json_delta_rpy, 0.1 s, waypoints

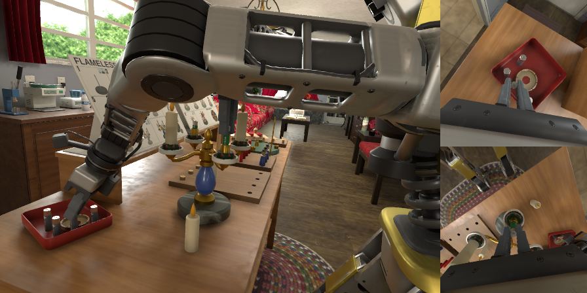R 366 46 246, 0 0 -100, 26 96 0, 13. L 630 214 60, 47 17 -86, 34 -94 0, 13. Base. Camera 186 566 340, 34 -91 -24, -93 -36 7

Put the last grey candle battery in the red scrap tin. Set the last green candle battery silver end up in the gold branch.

{"right": {"position": {"x": -0.1, "y": 0.3, "z": -9.5}, "rotation": {"roll": 0.0, "pitch": 0.0, "yaw": -0.2}, "grip": 0.00}, "left": {"position": {"x": -0.7, "y": -0.4, "z": -10.2}, "rotation": {"roll": -0.1, "pitch": 0.3, "yaw": 0.2}, "grip": 0.00}, "base": {"forward": 0.1, "left": 0.0, "turn_left": 0.0}}
